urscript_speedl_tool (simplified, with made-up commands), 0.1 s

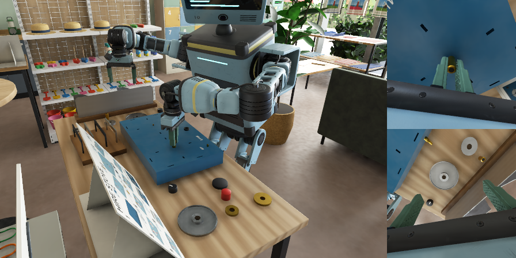R -350 395 1284, 0 100 -1, -99 0 16, 110. L -76 524 906, 0 100 0, -37 0 -93, 15. Base. Camera 614, 0 46 89, 100 0 0

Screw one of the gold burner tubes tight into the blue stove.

right: speedl(in_tool([0.000, 0.000, 0.000, 0.00, 0.00, 0.00]), a=5)
right: rq_move(0)
left: speedl(in_tool([0.000, 0.000, 0.000, -0.04, 0.00, 0.03]), a=5)
left: rq_move(254)
set_base([0.000, 0.000, 0.00])
